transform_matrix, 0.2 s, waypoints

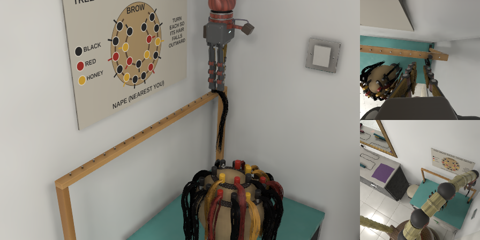R 743 -121 1102, -1 0 -100, 31 -95 0, 20. Base. Camera 15 746 1543, 64 -62 -45, -70 -72 0
matrix: 0.952 0.307 -0.006 0.743 0.307 -0.952 0.000 -0.121 -0.006 -0.002 -1.000 1.102; gripper: 0.020
base: 0.000 0.000 0.000

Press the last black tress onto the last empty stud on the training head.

matrix: 0.983 0.184 0.001 0.769 0.184 -0.983 -0.002 -0.140 0.001 0.002 -1.000 1.099
